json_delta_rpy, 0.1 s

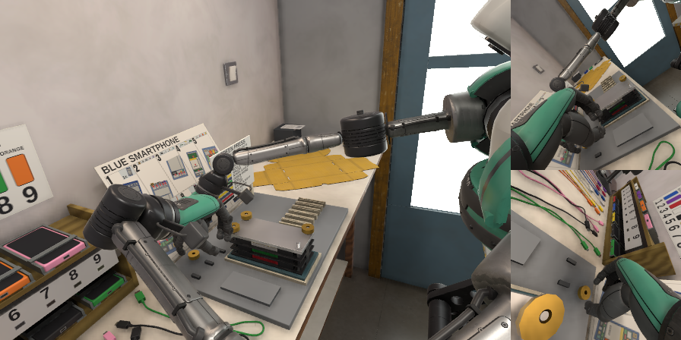R 668 114 51, 27 -7 -96, 26 97 0, 21, tips 15 22 124, 15 72 125, 7 43 75, -10 40 66, -22 39 60. L 505 201 166, 0 -35 -94, 1 94 -35, 17, tips 15 -31 125, 23 -63 125, 6 -63 125, -10 -41 66, -21 -39 59. Base. Camera 198 558 494, 47 -79 -38, -87 -48 -9

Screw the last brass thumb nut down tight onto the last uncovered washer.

{"right": {"position": {"x": -0.3, "y": -0.4, "z": -3.8}}}
